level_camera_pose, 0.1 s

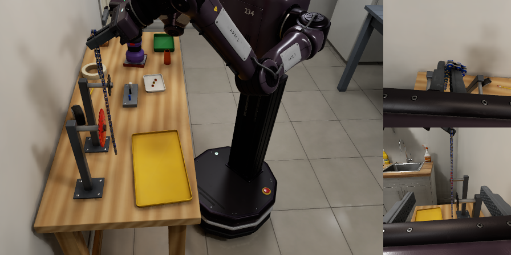R -206 481 1015, 3 7 -100, -100 -6 -3, 110. L -220 386 706, -84 54 -8, -9 1 100, 8. Camera 884, 3 68 73, 100 -4 0
R449620504503507400400494497110 L445596426416554492491501600008

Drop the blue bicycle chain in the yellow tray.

R449620504502507400400493497110 L452597426416553491489500599000
